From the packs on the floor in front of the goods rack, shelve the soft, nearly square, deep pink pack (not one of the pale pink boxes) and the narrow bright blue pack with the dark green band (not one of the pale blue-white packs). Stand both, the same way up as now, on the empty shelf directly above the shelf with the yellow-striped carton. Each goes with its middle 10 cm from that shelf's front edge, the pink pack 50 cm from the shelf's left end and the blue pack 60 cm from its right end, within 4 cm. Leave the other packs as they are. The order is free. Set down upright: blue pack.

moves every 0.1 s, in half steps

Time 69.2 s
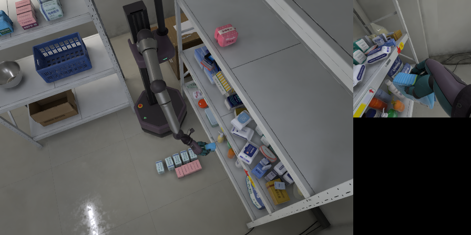C561 R530894409578558523527500404028t516523625i521565626m504566626r487562623l472562610e451807481

R487392507
R483376511500496502500
R485364513
R485362513500494500500
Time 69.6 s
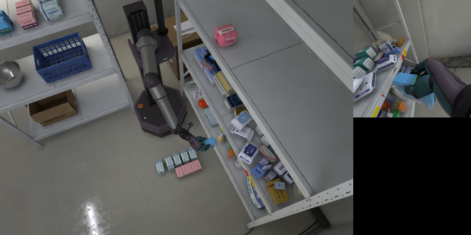C561 R528873410577559523529500404028t516523625i521565626m504566626r487562623l472562610e445785476

R485360513e481370507
R485362511500494500500
R487360511
R489362513500496500500
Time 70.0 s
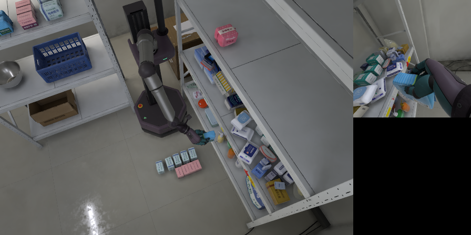C561 R526849412577559525531500405028t516523625i521565626m504566626r487562623l472562610e441763478

R489362513500496500500
R489362513500496500500
R489362513500496500500
R491362513500496500500
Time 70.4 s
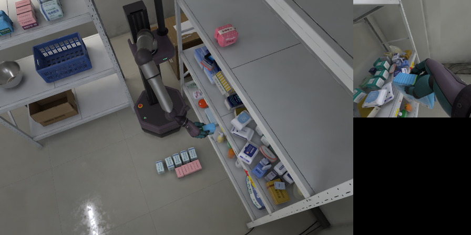C561 R524826414576559526533500405028t516523625i521565626m504566626r487562623l472562610e439744484

R493362516500494500500
R495362516e512420555
R495364516500496500500e512426557
R497362518500496500500e512432557
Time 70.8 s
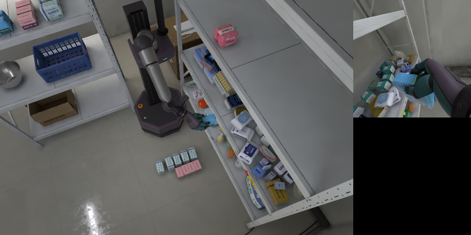C561 R523803416576559528535500406028t516523625i521565626m504566626r487562623l472562610e440729494

R499362518e510438555
R499362518500496500500e508444555
R503362518500496498500e508450551
R503362518500496500500
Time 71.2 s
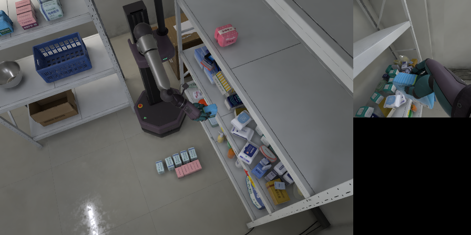C561 R524779419575559530537500407028t516523625i521565626m504566626r487562623l472562610e442719504

R505364520500496500500
R506364523500496500500
R508364523500496500500
R510364525500496500500
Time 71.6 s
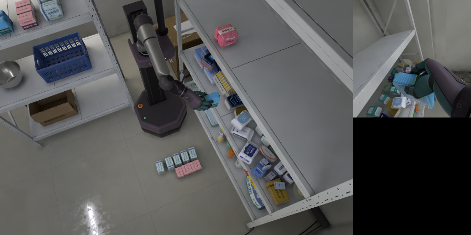C561 R525756423575559531539500408028t516523625i521565626m504566626r487562623l472562610e443712512

R514364525500496500500
R522368528500496498500
R536372533500496498500
R551382538498496498500
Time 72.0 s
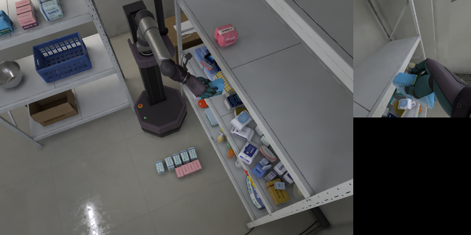C561 R530734427574559533541500409028t516523625i521565626m504566626r487562623l472562610e445709517

R573400547496496498500
R590420553496496498500
R604446556494496498500
R614468556494498496500
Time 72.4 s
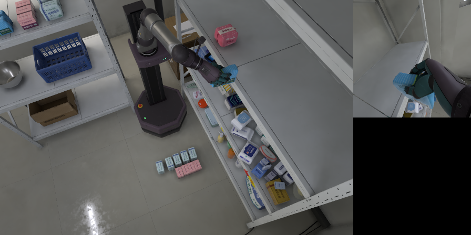C561 R546721436574559533543497410028t516523625i521565626m504566626r487562623l472562610e451709519

R618488557494498496500
R620500557494498496500
R620506555494498496500
R617510553494498496500
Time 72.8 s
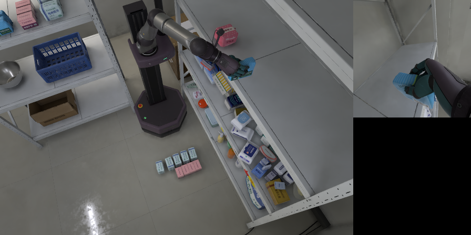C561 R567721445575558532544493410028t516523625i521565626m504566626r487562623l472562610e460712521

R603518548494500498500
R585526540494500498500e551520512
R560538530e537514511
R539548521
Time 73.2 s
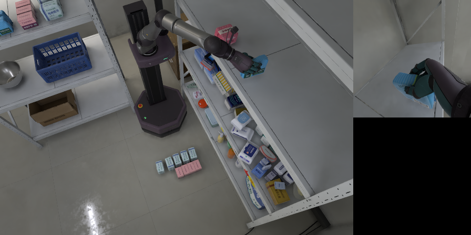C561 R582726451575559531544490411028t516523625i521565626m504566626r487562623l472562610e468715522

R519550511
R508546507
R500530504
hold
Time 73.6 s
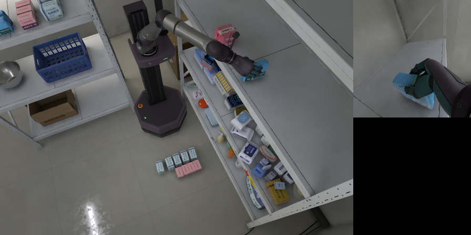C561 R584734452575558531544490411028t516523625i521565626m504566626r487562623l472562610e469715522

R496500502
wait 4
R494498502
hold
R494496502
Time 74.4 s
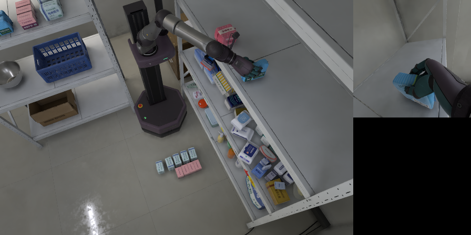C561 R584734452575558531544490411028t516523625i521565626m504566626r487562623l472562610e469715522

hold
hold
hold
R496498502
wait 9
R496502502
R496506502
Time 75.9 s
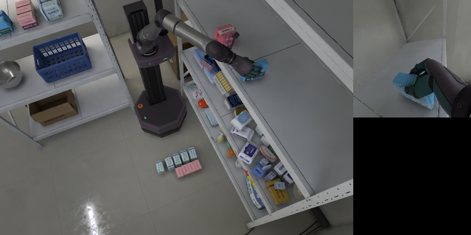C561 R584734452575558531544490411028t516523625i521565626m504566626r487562623l472562610e469715522

R494508500
R494510500
R494510500
R496510500
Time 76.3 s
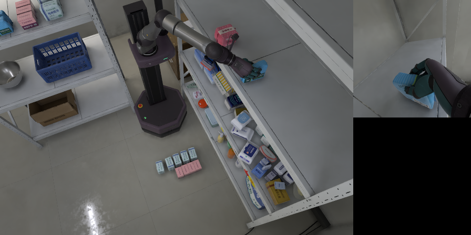C561 R584736451575558531544490411028t516523625i521565626m504566626r487562623l472562610e468715522

R496510500
R496510500
R494512500
R496512500
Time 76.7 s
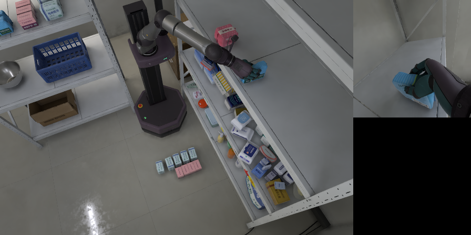C561 R584738451575558531544490411028t517523625i521566626m504566626r487562623l473562610e468715522

R498496502
hold
hold
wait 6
Rm500499499r501498499
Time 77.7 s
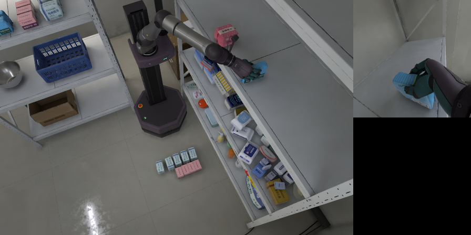C561 R584737451575558531544490411028t517523625i521566626m504566626r487562623l472562610e468715522

Rt498495501i500509502m500509501r500509501l499510501
Rt498479501i500524501m500522501r500523502l498527500
Rt498470499i500532499m500528500r500536499l500536495
R496498502t499474498i500526498r501530498
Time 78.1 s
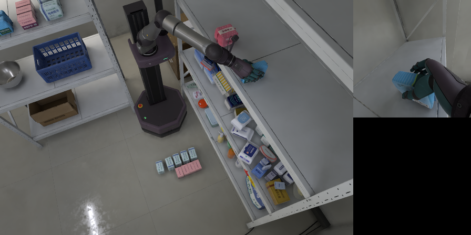C561 R584738451575558531544490411075t515501626i521592627m504589627r487590624l471592608e468715522

Ri500515498m500517498l502515494
Rt500495499r500508498
Rr500503499
hold
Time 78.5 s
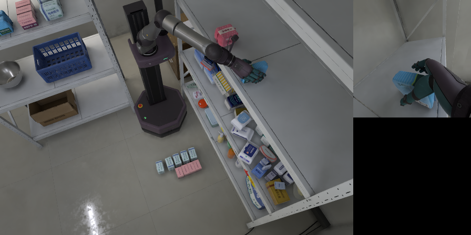C561 R584737451575558531544490411095t515492624i521602625m504601625r488602621l472601604e468715522

hold
hold
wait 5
R494492502
R482472497
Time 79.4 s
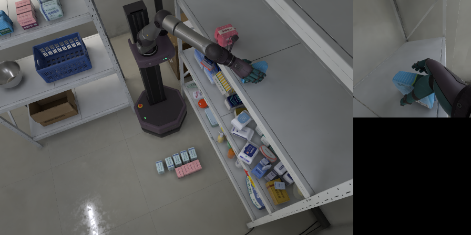C561 R584737451575558531544490411095t515492624i521602625m504602625r488602621l472601604e468715522

R469450492
R455434485
R443434482500502500500
R423442478502504500500
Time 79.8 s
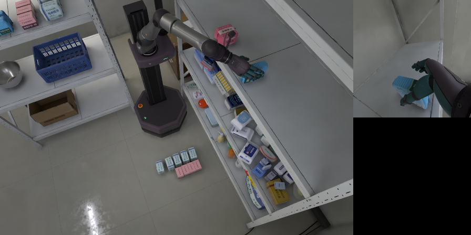C561 R578728449575558530544490411095t515492624i521602625m504602625r488602621l472601604e465713522

R401450477504506500500
R382462473508508501500
R370472473508510503500
R366480470508512503500
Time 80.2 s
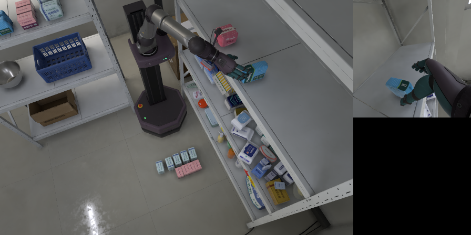C561 R560721444576558529540493408095t515492624i521602625m504602625r488602621l472601604e456708525

R370482473508512503500
R381484475508510503500
R397484479506508502500
R419488482504506500500
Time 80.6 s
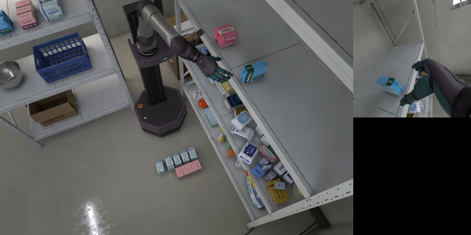C561 R539718440578557526533498406095t515492624i521602625m504602625r488602621l472601604e447703529

R441490488504504500500
R464494493
hold
R494498502
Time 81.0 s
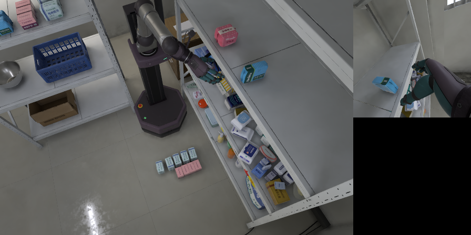C561 R532717438578557526532500405095t515492624i521602625m504602625r488602621l472601604e444702530

hold
hold
hold
hold
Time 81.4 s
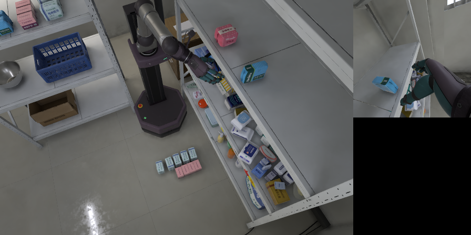C561 R532717438578557526532500405095t515492624i521602625m504602625r488602621l472601604e444702530

hold
hold
hold
hold
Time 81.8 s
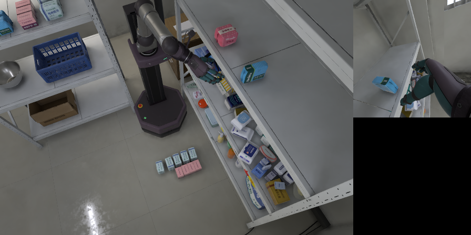C561 R532717438578557526532500405095t515492624i521602625m504602625r488602621l472601604e444702530

done
